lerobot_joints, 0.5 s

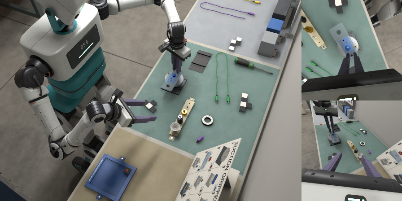R joints 37 24 -13 120 -114 94 -13, 487 -75 177, 37 68 -63, 88 -48 0, 80. L joints 82 52 -77 104 -93 98 -55, 455 254 83, 0 0 -100, -96 29 0, 16. Torso joints 361. Base. Camera 906 -639 1243, -33 47 -82, 86 50 -6
{"right_j1.pos": 36.6, "right_j2.pos": 23.8, "right_j3.pos": -13.5, "right_j4.pos": 119.7, "right_j5.pos": -114.2, "right_j6.pos": 94.2, "right_j7.pos": -12.6, "right_grip.pos": 62, "left_j1.pos": 82.4, "left_j2.pos": 52.2, "left_j3.pos": -77.2, "left_j4.pos": 104.5, "left_j5.pos": -93.0, "left_j6.pos": 97.7, "left_j7.pos": -55.1, "left_grip.pos": 12, "t1.pos": 361.1, "forward.pos": 0.0, "left.pos": 0.0, "turn_left.pos": 0.0}

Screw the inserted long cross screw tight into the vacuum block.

{"right_j1.pos": 36.7, "right_j2.pos": 23.8, "right_j3.pos": -13.5, "right_j4.pos": 119.6, "right_j5.pos": -114.2, "right_j6.pos": 94.3, "right_j7.pos": -12.5, "right_grip.pos": 62, "left_j1.pos": 82.0, "left_j2.pos": 52.1, "left_j3.pos": -76.7, "left_j4.pos": 104.3, "left_j5.pos": -93.0, "left_j6.pos": 98.0, "left_j7.pos": 7.4, "left_grip.pos": 12, "t1.pos": 360.6, "forward.pos": -0.2, "left.pos": 0.0, "turn_left.pos": 0.0}
